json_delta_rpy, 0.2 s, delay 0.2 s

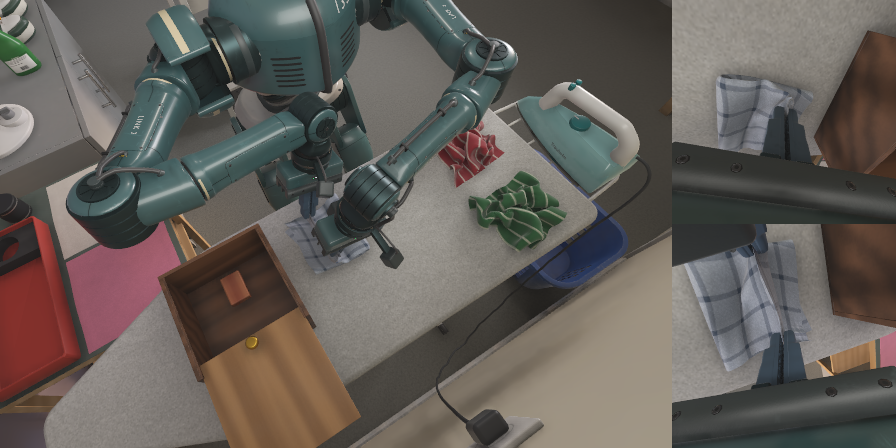R 321 -154 184, 15 -27 -95, -3 -96 26, 3. L 419 -151 185, -16 -25 -96, -2 -97 25, 2. Base. Camera 660 -255 813, -40 19 -90, 52 85 -6

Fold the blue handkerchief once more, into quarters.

{"right": {"position": {"x": -0.4, "y": -9.2, "z": -13.9}, "rotation": {"roll": -1.3, "pitch": 0.0, "yaw": -0.1}, "grip": 0.05}, "left": {"position": {"x": -0.3, "y": -9.4, "z": -14.6}, "rotation": {"roll": -1.2, "pitch": -0.2, "yaw": 0.5}, "grip": 0.00}}
